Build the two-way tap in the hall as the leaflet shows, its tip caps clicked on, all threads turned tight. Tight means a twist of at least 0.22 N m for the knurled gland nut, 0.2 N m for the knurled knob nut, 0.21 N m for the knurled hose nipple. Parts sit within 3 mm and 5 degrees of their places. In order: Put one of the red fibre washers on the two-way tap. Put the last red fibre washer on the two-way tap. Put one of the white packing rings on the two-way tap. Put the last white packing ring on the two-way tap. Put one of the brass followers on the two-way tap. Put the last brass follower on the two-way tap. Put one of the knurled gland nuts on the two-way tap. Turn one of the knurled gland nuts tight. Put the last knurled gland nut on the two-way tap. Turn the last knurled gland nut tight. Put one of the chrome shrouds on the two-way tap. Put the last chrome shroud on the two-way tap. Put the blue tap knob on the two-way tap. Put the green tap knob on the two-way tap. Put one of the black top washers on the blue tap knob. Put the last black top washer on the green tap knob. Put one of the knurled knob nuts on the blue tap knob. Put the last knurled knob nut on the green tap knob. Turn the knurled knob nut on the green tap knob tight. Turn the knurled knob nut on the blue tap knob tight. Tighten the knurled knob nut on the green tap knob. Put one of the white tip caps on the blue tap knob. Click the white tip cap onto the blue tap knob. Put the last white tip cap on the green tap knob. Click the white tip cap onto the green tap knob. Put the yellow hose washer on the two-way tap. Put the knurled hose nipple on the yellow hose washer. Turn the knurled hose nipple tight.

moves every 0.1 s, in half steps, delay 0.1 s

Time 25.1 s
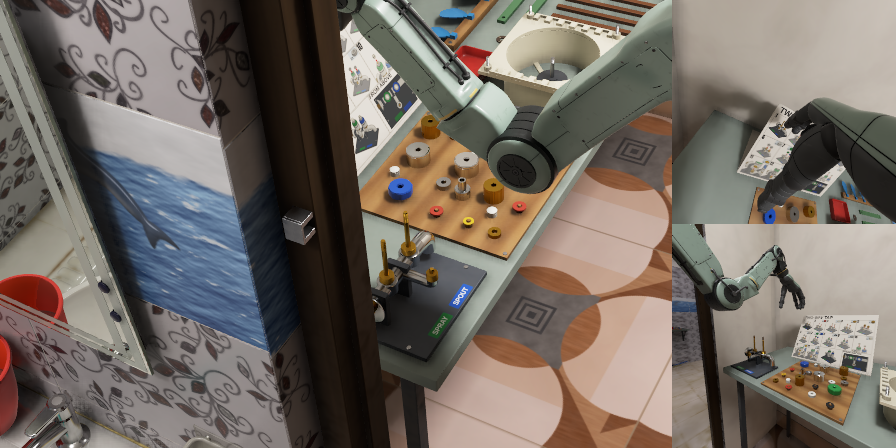C543 R460751603500600500429500570115t519487648i527625649m505626650r484626645e543748552

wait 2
Ri501500500m501500500r500488501
Ri502500500m502500500r500451492
Ri503500500m502500500r502431465
Rm502500500r503443438
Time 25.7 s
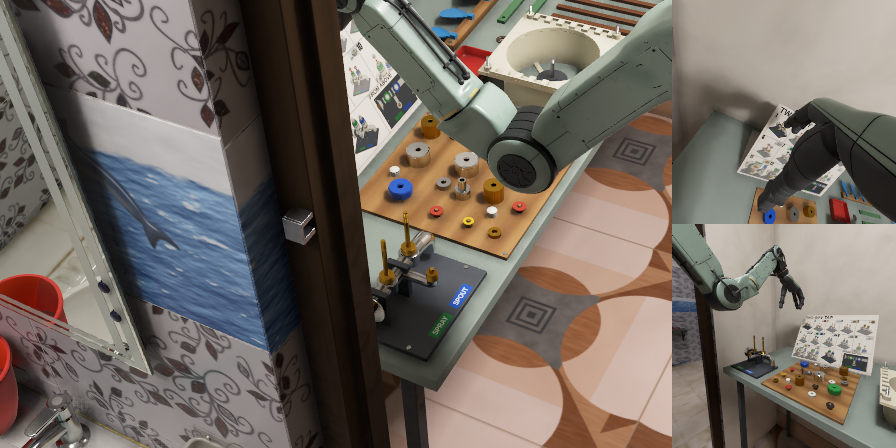C543 R460751603500600500429500570115t519487648i529625649m507626650r483589642e543748552

Rr504475447
Rr501495472
hold
Ri500499500
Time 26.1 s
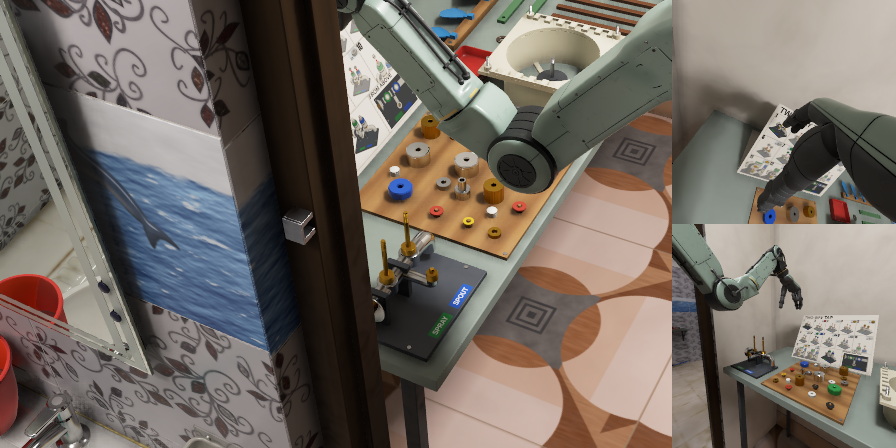C543 R460751603500600500429500570115t519487647i530625649m508626650r487548581e543748552

R511502502t500504501i500494501m500496500
R529504506500502500500t500507501i500491501m500493500
R553508511500506500500t500509501i500489500m500490500
R575512514500508500500t500510500i500490500m500490500
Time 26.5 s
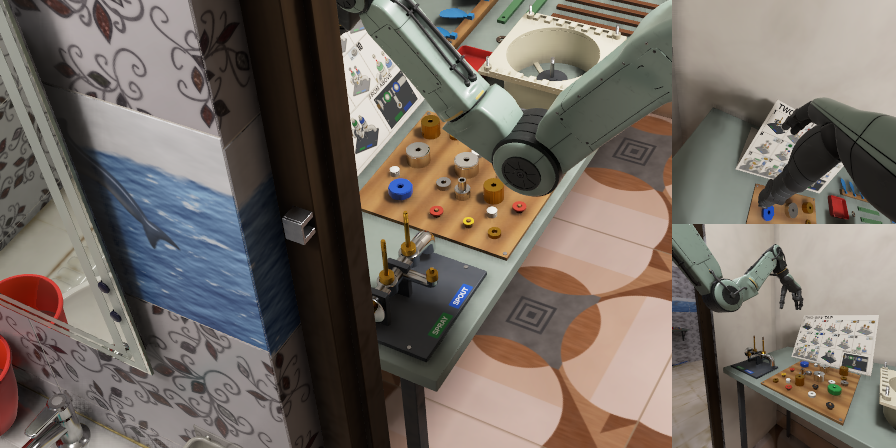C543 R466752604500600500430500572103t520494649i530614650m508618650r487548580e547751552

R590516518500510500500t500510500i500490500m500489500
R596518519500512500500t500510500i500490500m500489500
R596522519499514498500t500510500i500490500m500489500
R596528519499516498500t500511500i500490500m500490500
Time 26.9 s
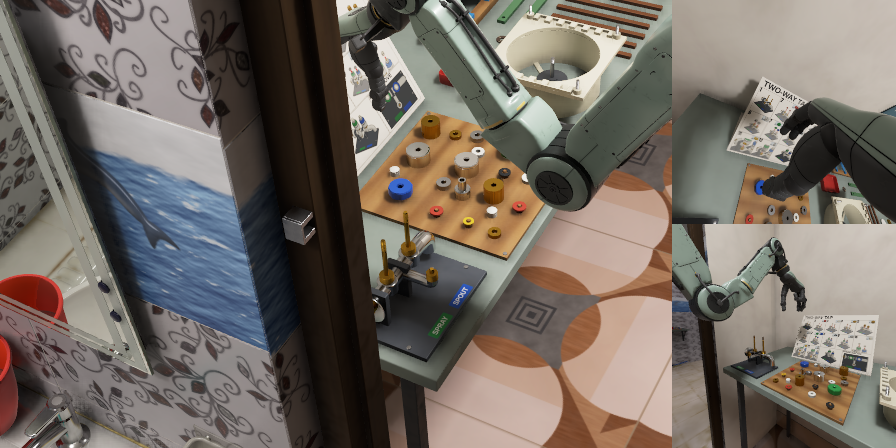C543 R487756608499600500437499578077t520507649i530601650m508604650r487548580e560758550

R593538518500516497500t500511500i500489500m500490500
R587548517500516497500t500510500i500489500m500490500
R576558516499516498500t500510500i500489500m500489500
R564568512499514498500t500509500i500490500m500489500
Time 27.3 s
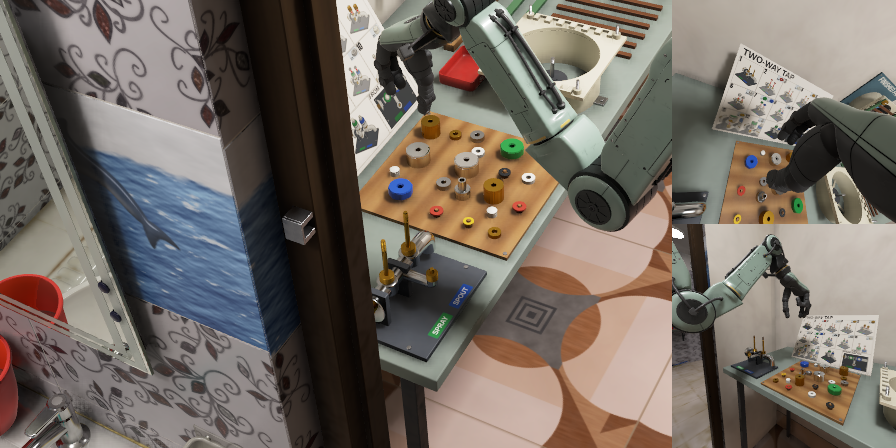C543 R506767612499600500447500585050t520520649i530587650m508591650r487548580e574765543

R552578509502514499500t500510500i500495500m500489500
R540586507502514499500t500509500i500496500m500495500
R526588505502512499500t500503500m500497500
R517586503502510499500
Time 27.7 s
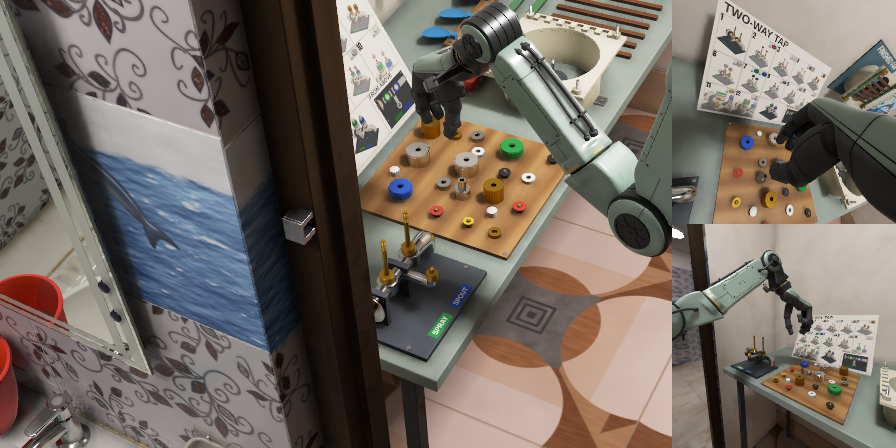C543 R515783614500600500455500589032t520530649i530581650m508581650r487548580e583768536

R508574501500508500500t500505499i500497499m500496499r500500498
R503554500t500502500i501500500m500499500r500500499
R500532500500502500500
R500512500r500500501
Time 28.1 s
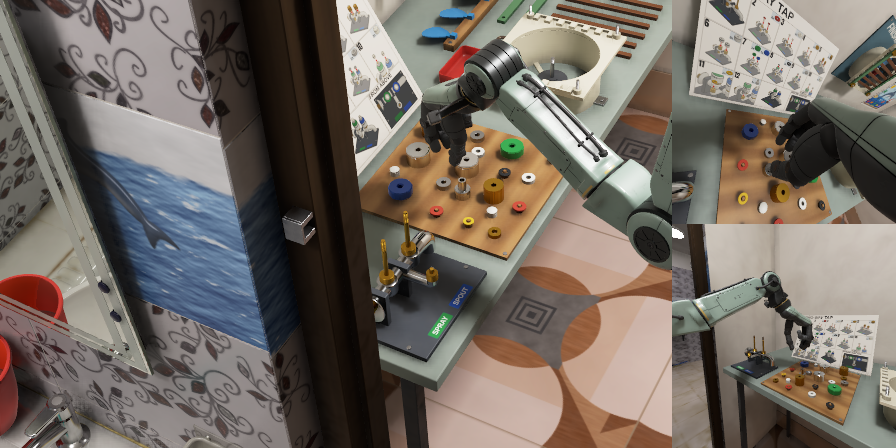C543 R517798614500600499459501591028t520532649i531579650m508579650r487548579e589769530

Ri500501500
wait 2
R499500498
B500500499
R499500498 B500500498
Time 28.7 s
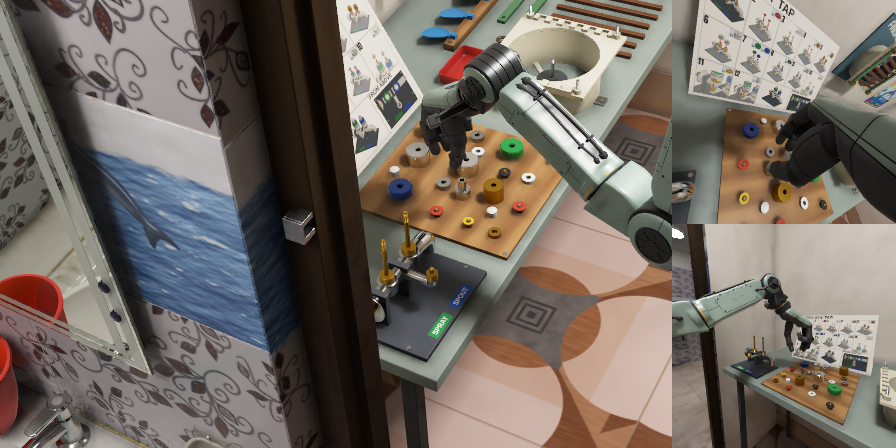C543 R517798614500600500460500591029t520532649i531580650m508580650r487548580e589769529

R499498498 B500500497
R496498498 B500500496
R495500496 B500500494
R495500496500498500500 B500500493
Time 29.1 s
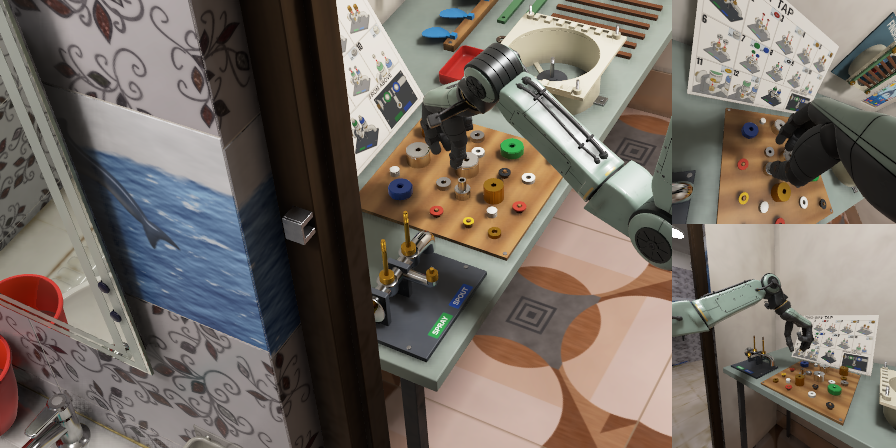C543 R517798614500600500460500592029t520532649i531580650m508580650r487548580e589769530

R494500495 B500500493
R491500492500496500500 B500500492
R490500490 B500500491
R487500490500498500500 B500500490
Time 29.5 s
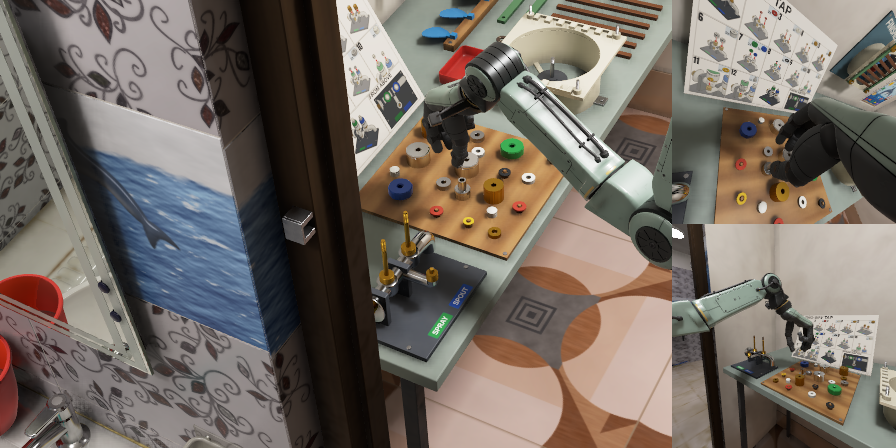C543 R518798615500600500461500592029t520532649i531580650m508580650r487548580e590769530

R486500488500496500500 B500500490
R486500488500496500500 B500500489
R485500486500496500500 B500500488
R484500485500496500500 B500500486
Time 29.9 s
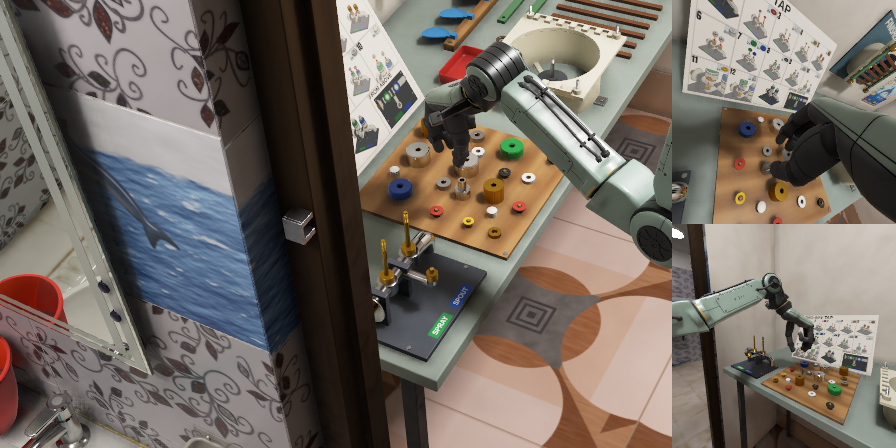C543 R518798615500600500461500592029t520532649i531580650m508580650r487548580e590769530

R482500486500494500500 B500500486
R481500484501494502500 B500500485
R479500481501494502500 B500500484
R479500481500494500500 B500500483
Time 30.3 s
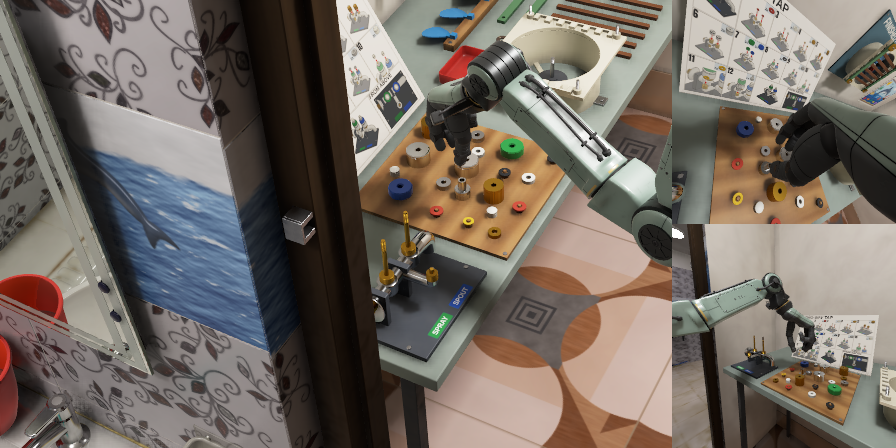C543 R519798616500600500462500592029t520532649i531580650m508580650r487548580e591769531

R477500479498494501500 B500500483
R475500479498494501500 B500500483
R475500479500494500500 B500500482
R473500477500492500500 B500500481
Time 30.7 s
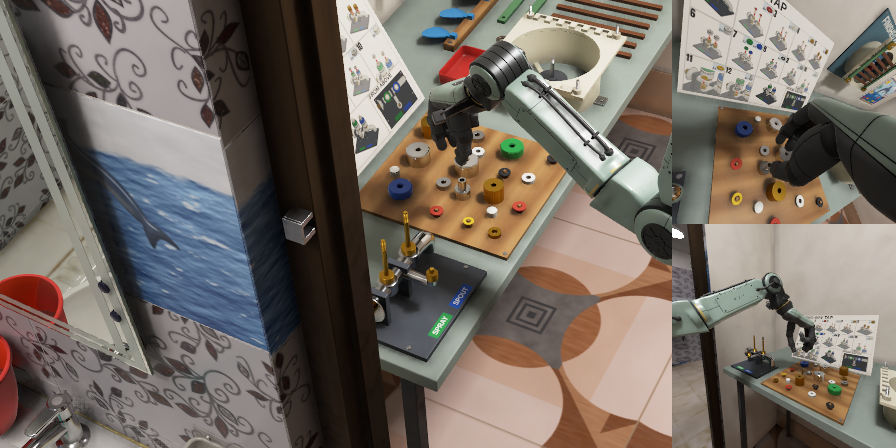C543 R520798616500600500462500593029t520532649i531580650m508580650r487548580e592769531

R475500476500492500500 B500500480
R472500476500492500500 B500500479
R472500476500492500500 B500500479
R469498475498492501500 B500500479
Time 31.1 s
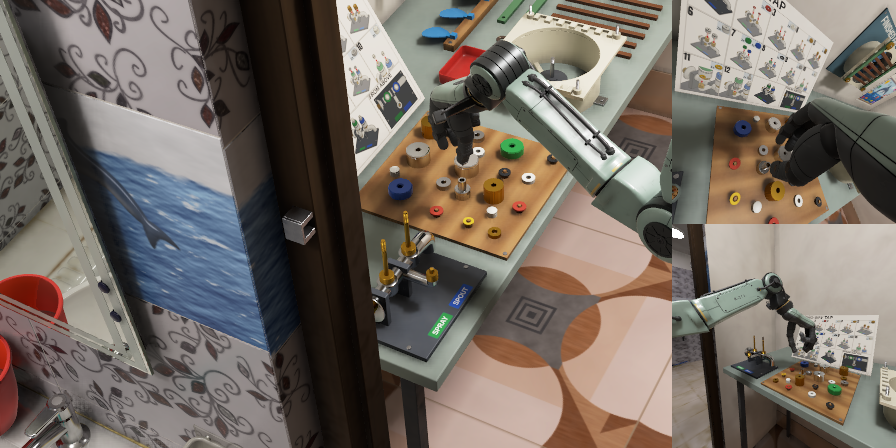C543 R520798617500600501462499593029t520532649i531580650m508580650r487548580e593769532

R468500474498492501500 B500500478
R468500474500492500500 B500500478
R467500472500492500500 B500500478
R467500472500492500500 B500500477
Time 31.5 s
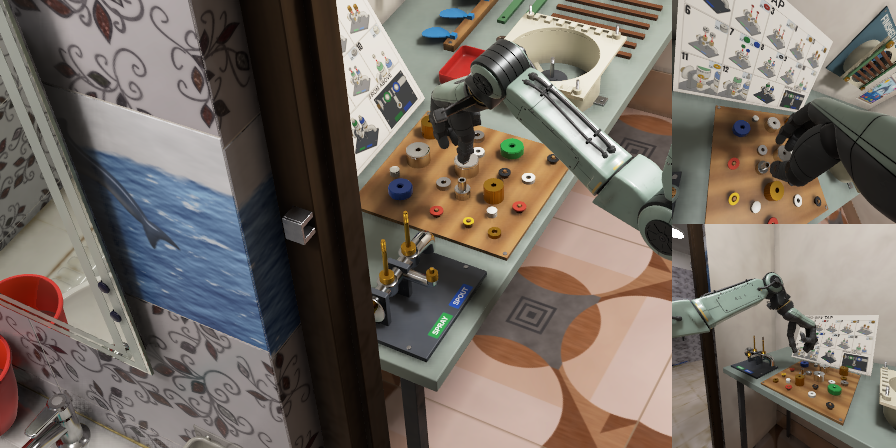C543 R521798617500600500463500593029t520532649i531580650m508580650r487548580e593769533

R467500472498490501500 B500500476
R466500471498490501500 B500500476
R466500471500492500500 B500500476
R465500469500490500500 B500500476
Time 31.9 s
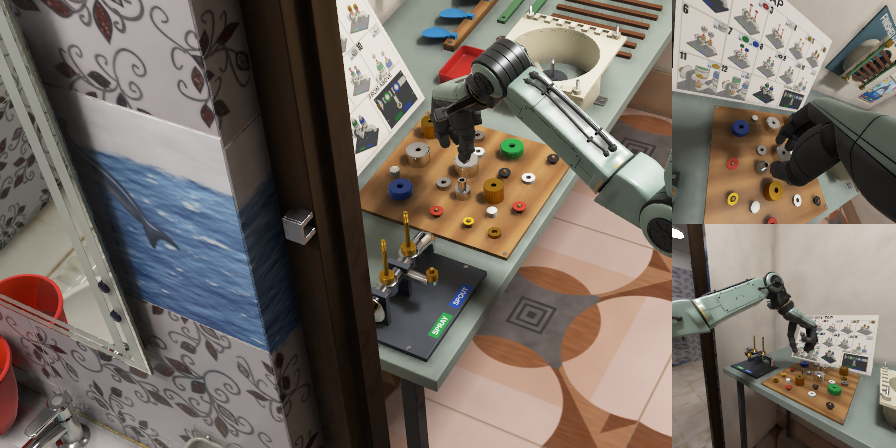C543 R521798618500600500464500593029t520532649i531580650m508580650r487548580e594769534

R465500469498490501500 B500500476
R465500469498490501500 B500500476
R465500469500490500500 B500500476
R465500469500490500500 B500500475
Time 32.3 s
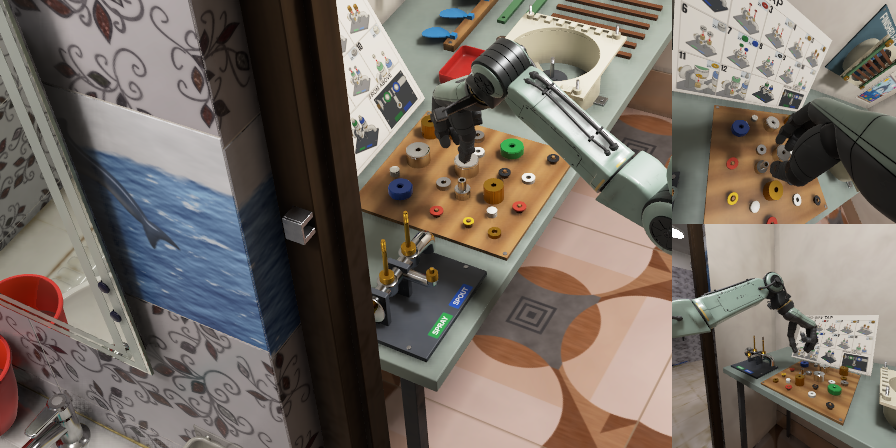C543 R521798618500600500463500593029t520532649i531580650m508580650r487548580e595769535

R463500470500490500500 B500500475
R463498470498490501500 B500500476
R465498469498490501500 B500500476
R465500469500490500500 B500500476
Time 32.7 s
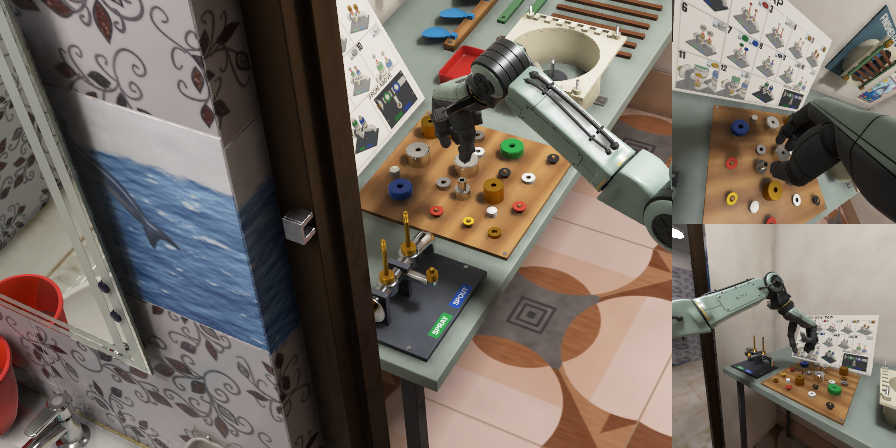C543 R521798618500600500463500593029t520532649i531580650m508580650r487548580e596769536

R465500469500492500500 B500500476
R463500470500492503500 B500500476
R463500470498490501500 B500500476
R466500471500490500500 B500500476
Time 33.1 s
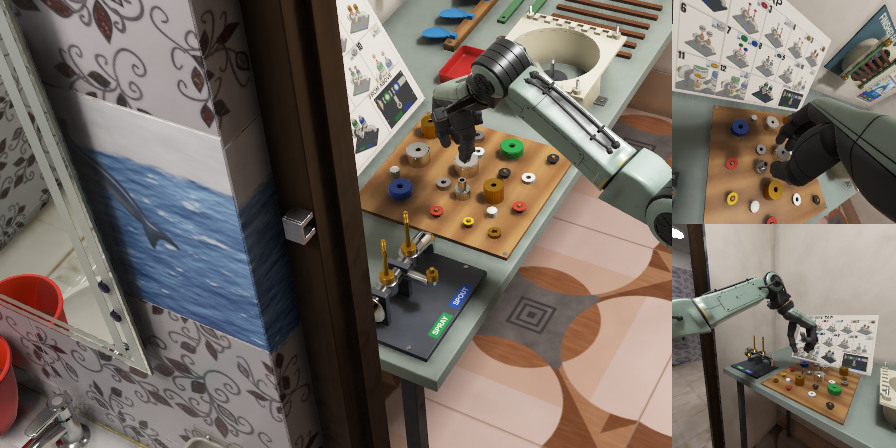C543 R521798618500600500464500593029t520532649i531580650m508580650r487548580e597769537

R466500471500490500500 B500500477
R465500469498490501500 B500500477
R463500470498490501500 B500500478
R466500471500490500500 B500500478
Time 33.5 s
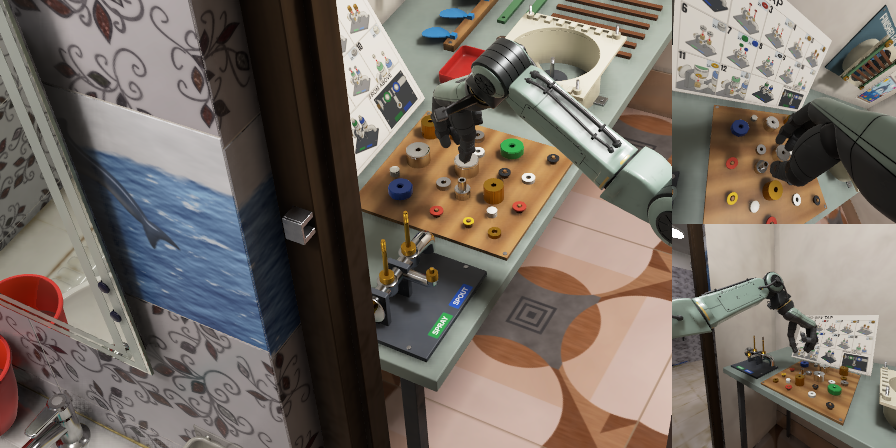C543 R521798618500600500464500593029t520532649i531580650m508580650r487548580e597769537

R467500472500492500500 B500500479
R468500474500492500500 B500500479
R468500474500492500500 B500500479
R470500473498492501500 B500500480
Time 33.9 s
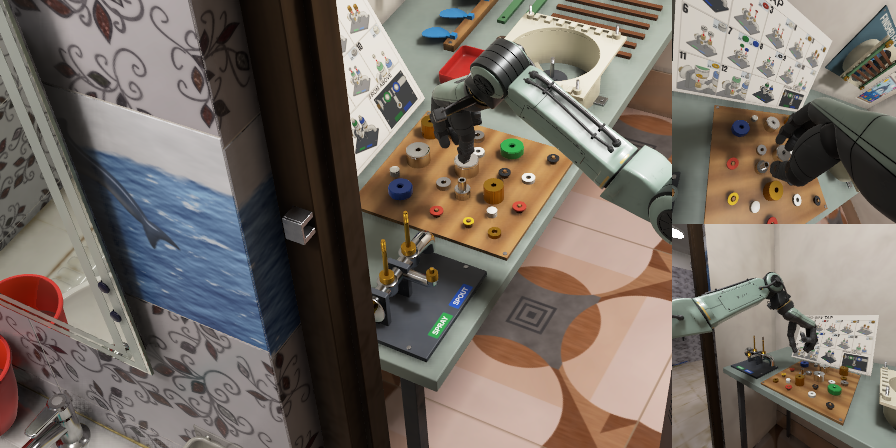C543 R521798618501600500463500593029t520532649i531580650m508580650r487548580e598768538

R470500473498492501500 B500500481
R471500474500492500500 B500500481
R472500476500492500500 B500500482
R473500477500492500500 B500500483
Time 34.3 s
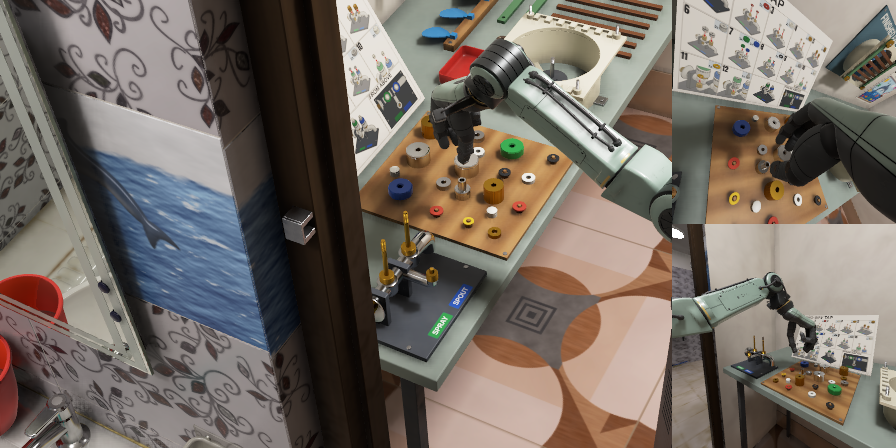C543 R521798617500600500463500593029t520532649i531580650m508580650r487548580e598768538

R472500479500492500500 B500500483
R473500477498492501500 B500500484
R475498479500494503500 B500500485
R476498481501494502500 B500500486
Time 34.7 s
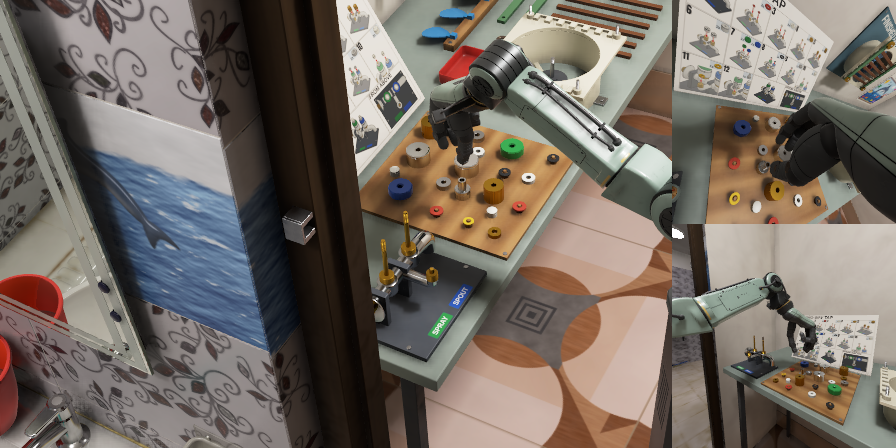C543 R520798617500600500463500593029t520532649i531580650m508580650r487548580e599768539

R477500479500494500500 B500500486
R480500483500494500500 B500500487
R480500483500494500500 B500500488
R481500484498494501500 B500500489
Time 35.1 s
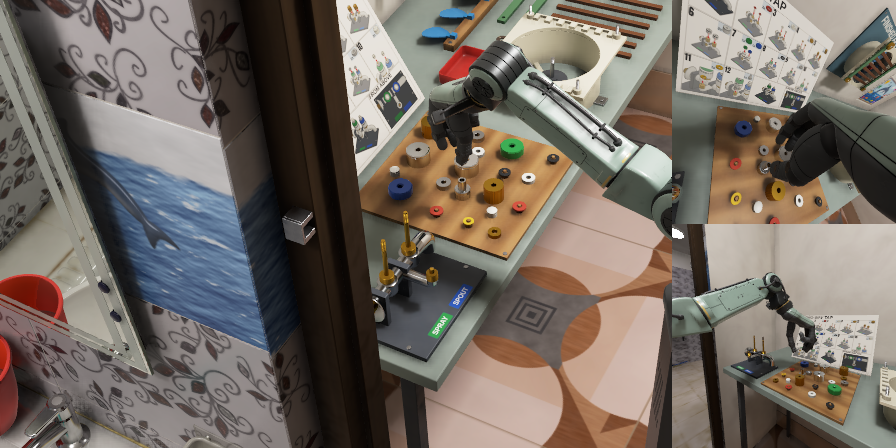C543 R520798617500600501462500593029t520532649i531580650m508580650r487548580e599768539

R482500486498496501500 B500500490
R484500485500496500500 B500500491
R485500486500496500500 B500500492
R486500488500496500500 B500500493
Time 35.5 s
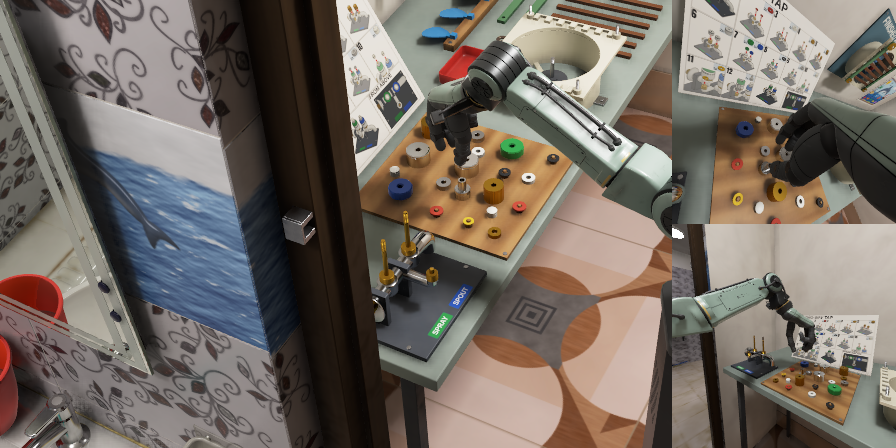C543 R519798616500600500462500592029t520532649i531580650m508580650r487548580e599768539

R487500490500496500500 B500500494
R490500490 B500500495
R491500492500498500500 B500500496
R492500493 B500500496
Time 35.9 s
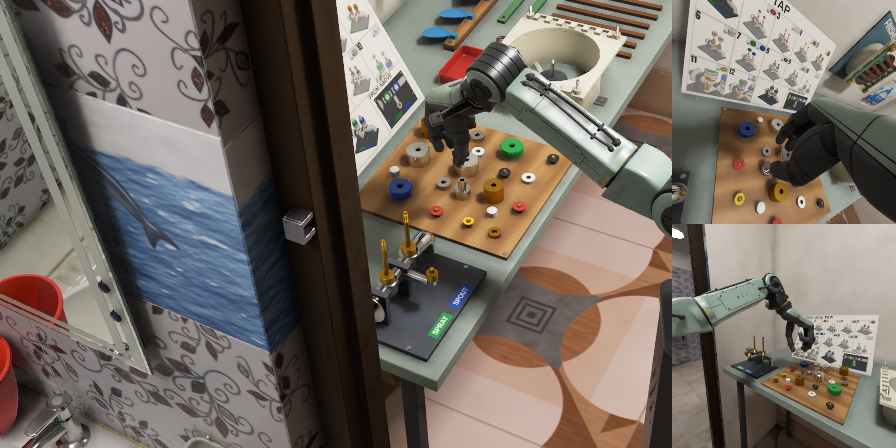C543 R518798615500600500461500592029t520532649i531580650m508580650r487548580e599768539

R494500495500498500500
R496500495
R496500495498498501500
hold
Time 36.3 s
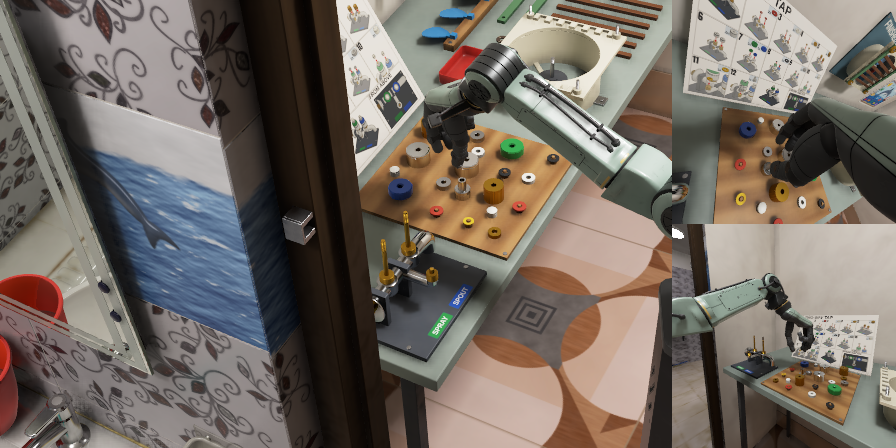C543 R518798615500600500461500592029t520532649i531580650m508580650r487548580e599768539

R497500500
hold
hold
R495504494500496500500
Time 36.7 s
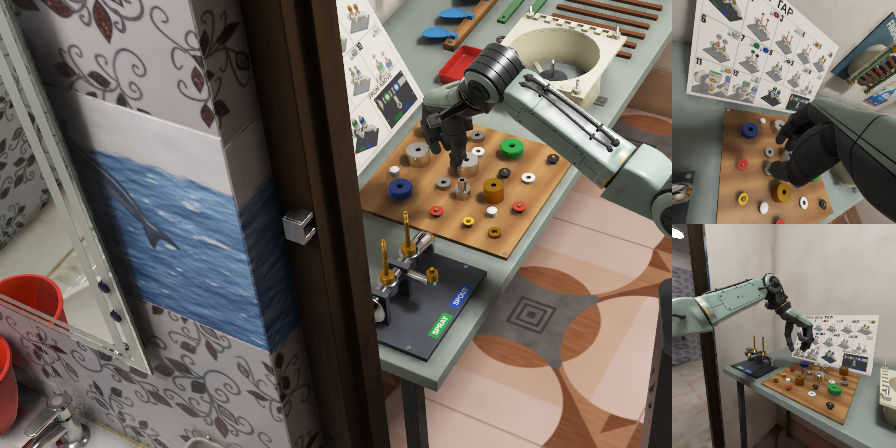C543 R517798614500600500460500592029t520532649i531580650m508580650r487548580e598768539

R490510490500490500500
R489516488500480500500
R489520488500472500500
R490520490500468500500
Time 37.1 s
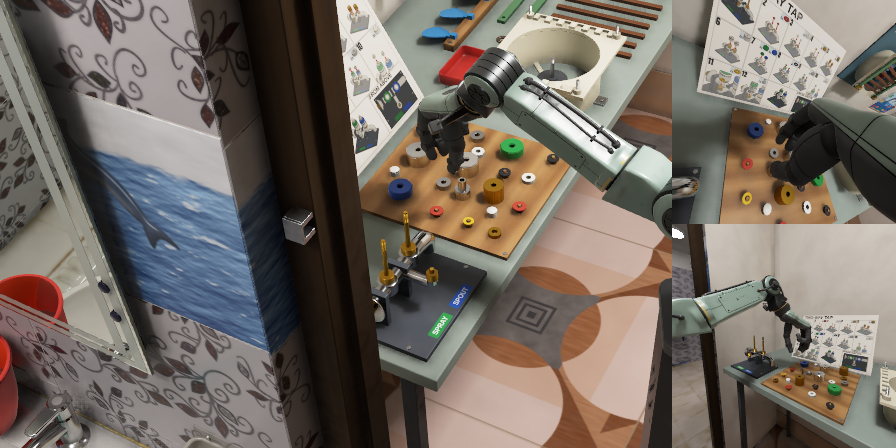C543 R515800612500600500452500588029t520532649i531580650m508580650r487548580e599768538

R490518490501466502500
R491518492501466502500
R492518493500466500500
R492520493498466501500
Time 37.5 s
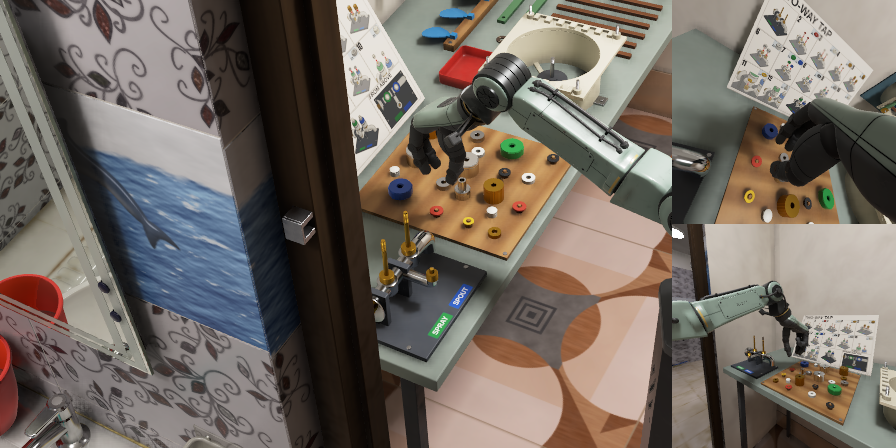C543 R513805610500600500429500571029t520532649i531580650m508580650r487548580e601768538

R492524493498468501500
R492532493500476500500
R492538493500484500500
R495538494501490502500
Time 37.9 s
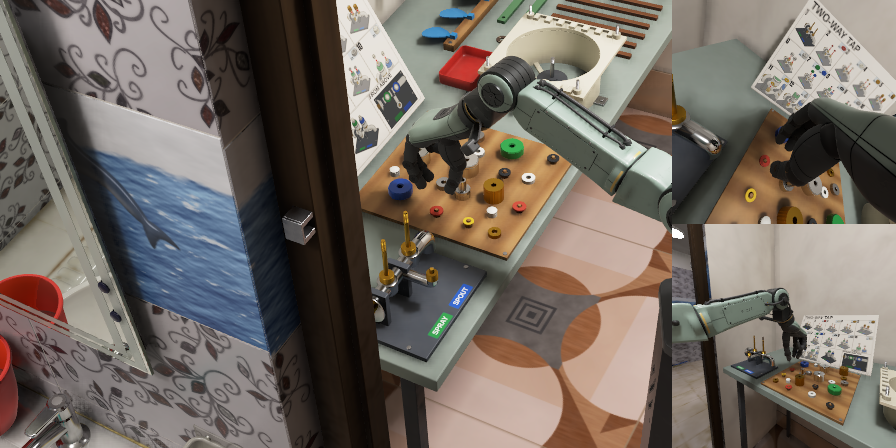C543 R511812609500600500416500554029t520532649i531580650m508580650r487548580e601768539

R499534498
R502520499
hold
R500500500
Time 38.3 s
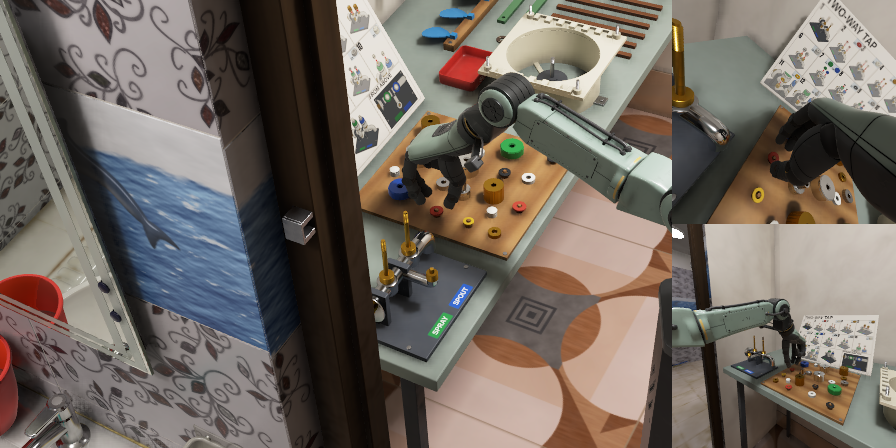C543 R510817608500600501414500551029t520532649i531580650m508580650r487548580e602768538

hold
R500502500
R500512500
R502522499
R502526499
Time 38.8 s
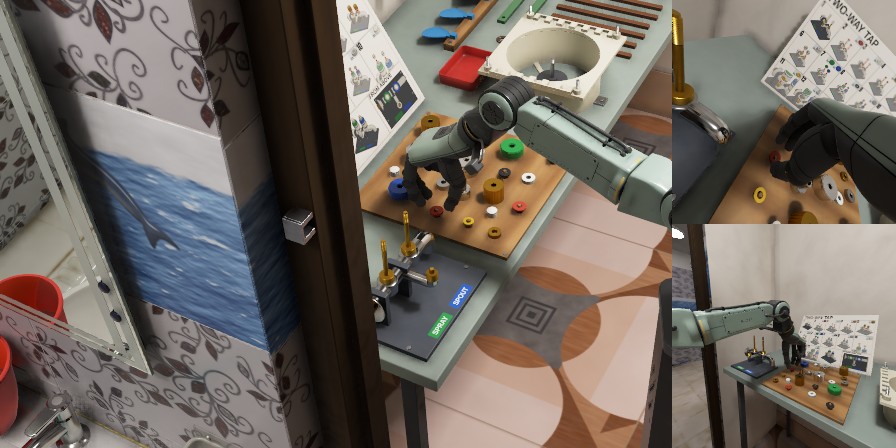C543 R510819608500600501414500551029t520532649i531580650m508580650r487548580e602768538

R500526500
R500520500
R500514500
hold
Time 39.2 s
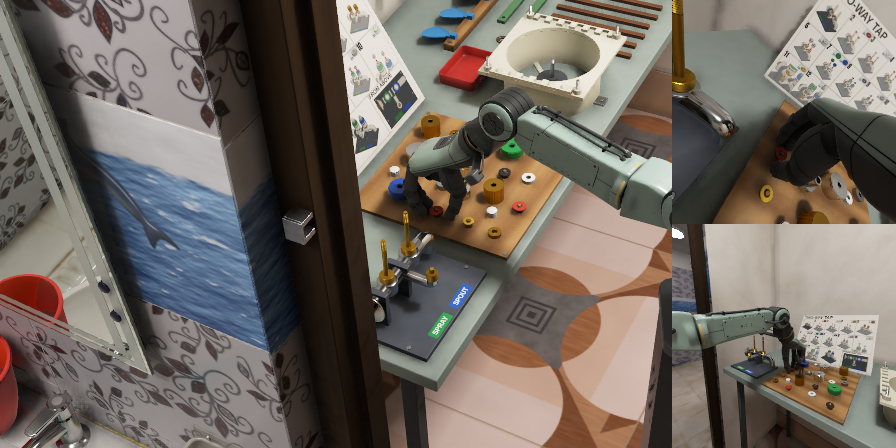C543 R510824608500600500414499551030t520531649i531580650m508580650r487548580e602768538

Rt500501500
hold
hold
R500504500t500504500i500496500m500496500
R500502500500500500500t500506500i500495500m500495500
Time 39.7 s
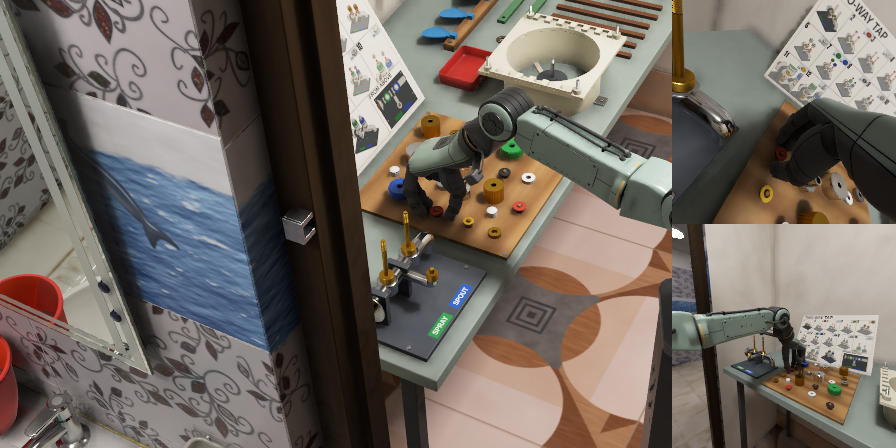C543 R510824608500600500414500551029t520532649i531580650m508580650r487548580e602768538

Ri500494500m500495500
Rt500506500i500494500m500495500
R500502500t500506500i500494500m500495500
Rt500507500i500494500m500495500
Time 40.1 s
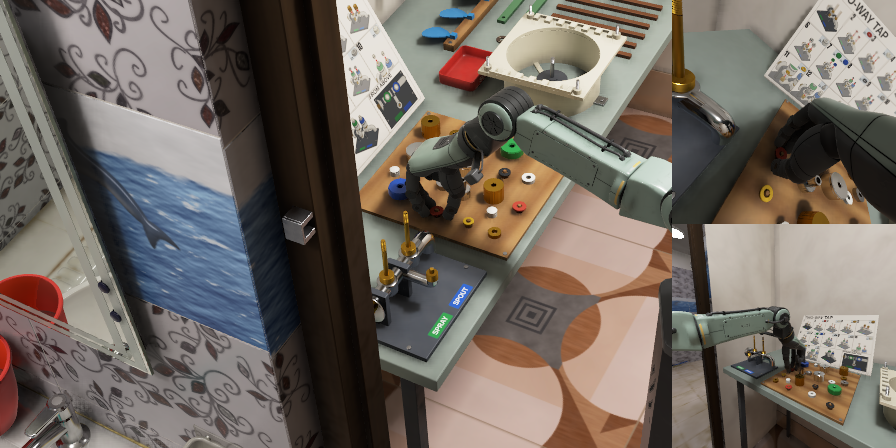C543 R510824608500600500414500551018t520536649i531573650m508573650r487548580e602768538

Rt500504498i499498499m500499499
Rt500506498m500498499r500501498
Rr500500497
Rm500498499r500500496
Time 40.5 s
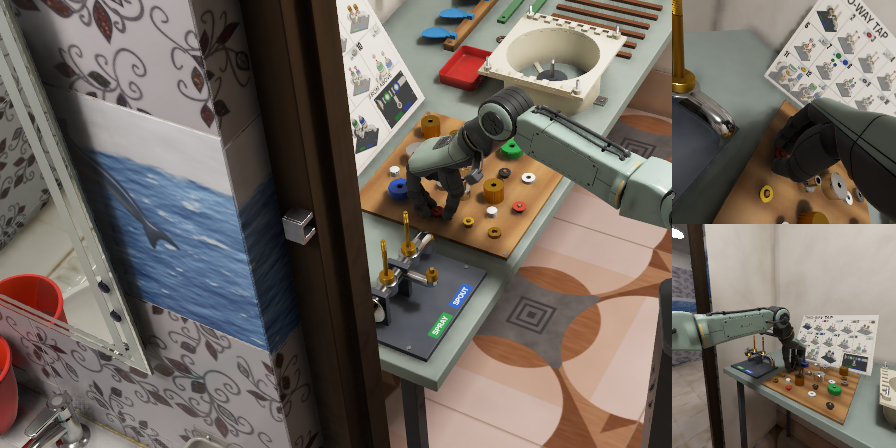C543 R510824608500600500414500551017t519536649i531572650m508572650r487548579e602768538

R500498500r500500497
R500492500
R500482500
R499470498
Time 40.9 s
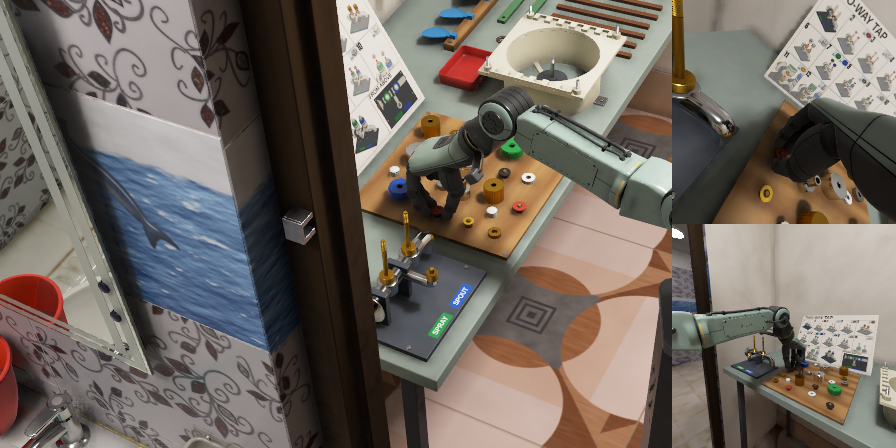C543 R510823608500600500414500551017t519537649i531572650m508573650r487549575e602768538

R496448488
R492428476i500497499r500501499
R485424456
R478426439499502498500
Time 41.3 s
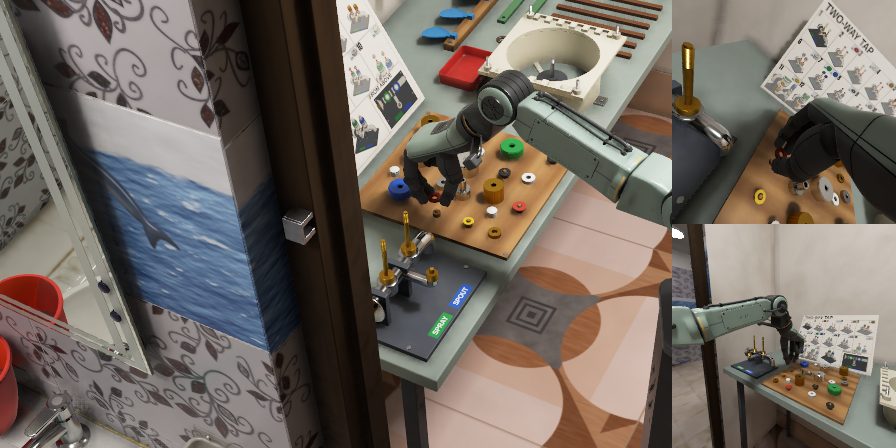C543 R510812605500600501414499551016t519537649i531572650m508573650r487549575e602768538

R473428430
R474428427
R473428426498502501500
R473432426
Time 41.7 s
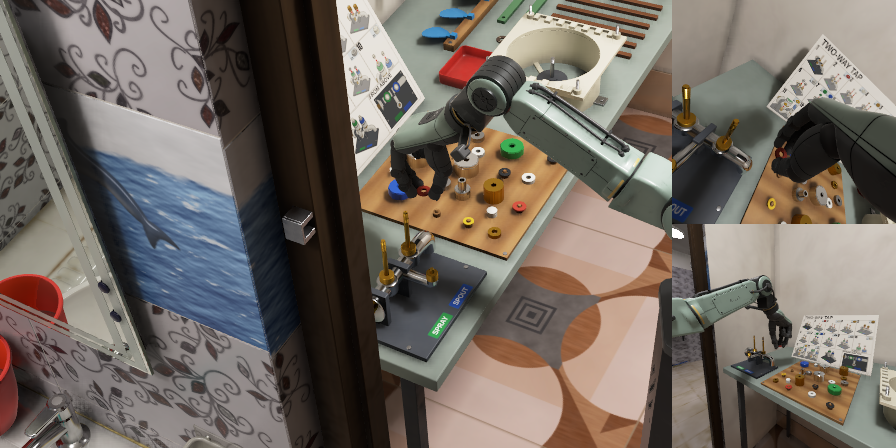C543 R504796591500600501415500552016t519537649i531572650m508573650r487550574e601768535

R471444424
R474462427499500498500
R482494451
R491522477
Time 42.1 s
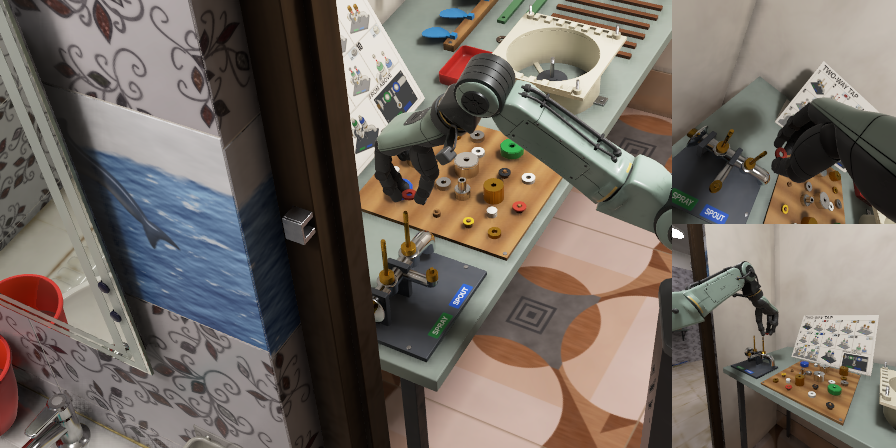C543 R499784574500600501415499553016t519537649i531572650m508573650r487550574e597768534

R498522494
hold
hold
hold
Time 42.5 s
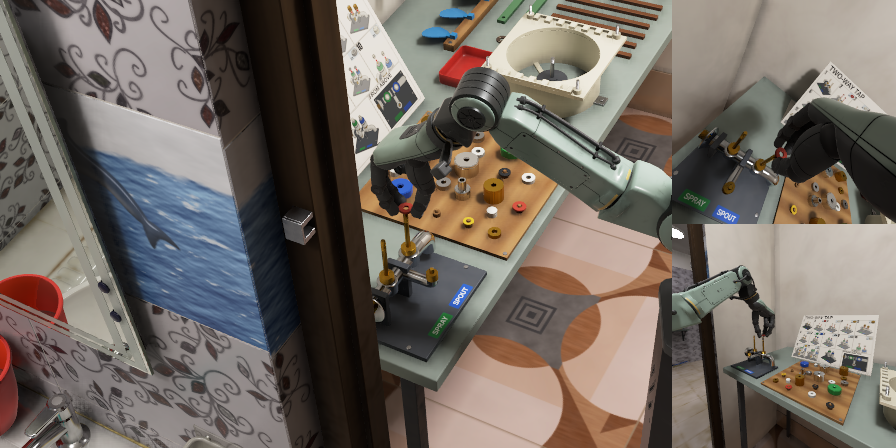C543 R497787571500600500415500553016t519537649i531572650m508573650r487550574e598768533

R496502498
R496504498
hold
R500502500
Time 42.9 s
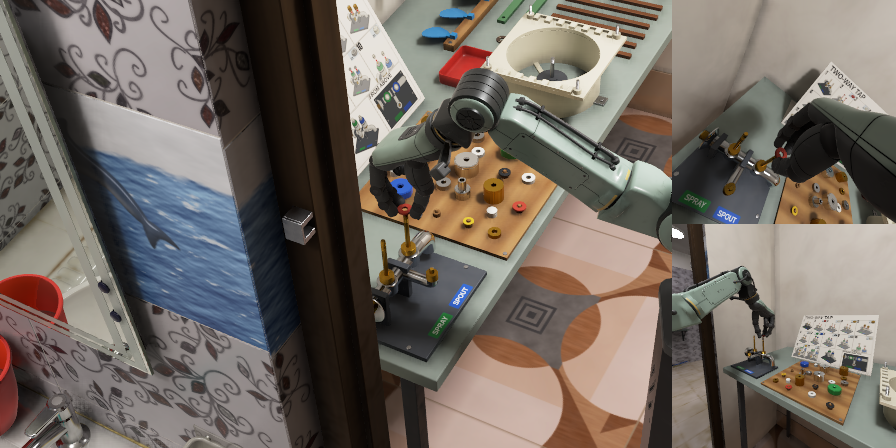C543 R497787571500600500415500553016t519537649i531572650m508573650r487550574e598768533

R500504500
R500506500
R500506500
hold
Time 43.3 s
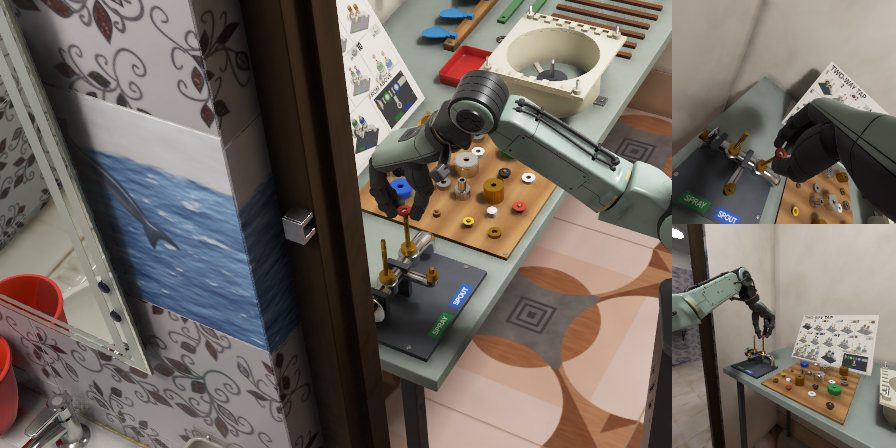C543 R497788571500600500415500553016t519537649i531572650m508573650r487550574e598768533

R500502500
R500502500
hold
hold
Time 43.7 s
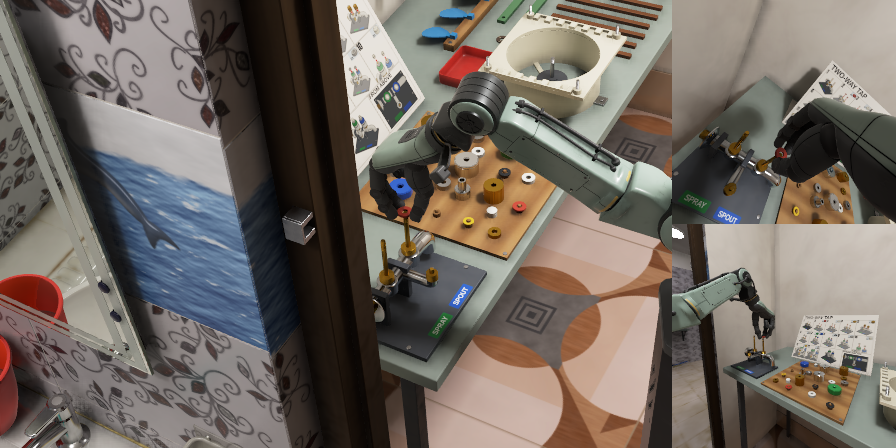C543 R497789571500600500415500553016t519537649i531572650m508572650r487550574e598768533

R500518500
R500538500
R501550502
R503554500
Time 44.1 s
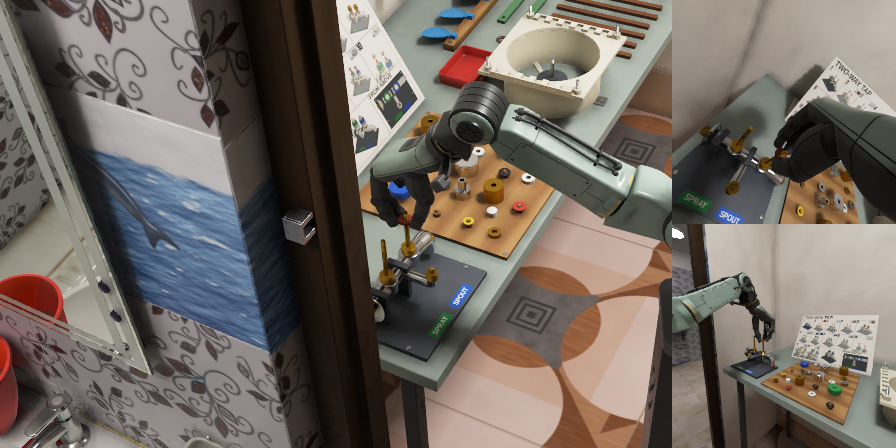C543 R497794571500600500415500553016t519537649i531572650m508572650r487550574e600768532

R500552500
R500544500
R500532500
R500520500t500501501i500499501m500498501r500499506
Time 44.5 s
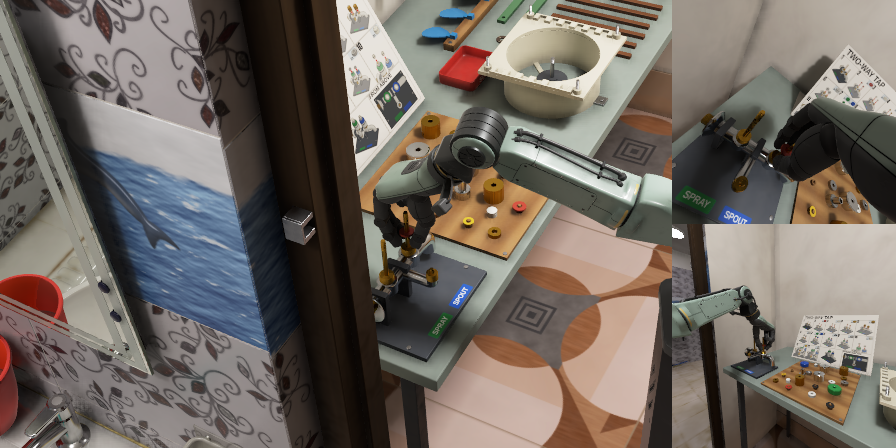C543 R497805571500600500415500553010t520542648i531570649m508571649r487550574e603769531

Rt500503501i500497501m500501501
Ri500496500m500501500r500499504
R500506500t500500499
Rt500503499i499499499m500496499r500500499
